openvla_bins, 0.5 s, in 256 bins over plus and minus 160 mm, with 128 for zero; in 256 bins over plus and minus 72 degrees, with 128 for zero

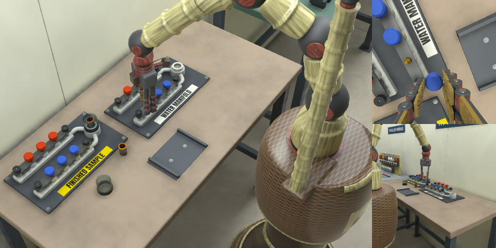R -135 -66 1768, 1 66 75, 52 64 -57, 30. Base. Camera 2297, 0 -66 -76

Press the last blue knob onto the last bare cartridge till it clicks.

127 99 161 128 126 126 1 128 128 128
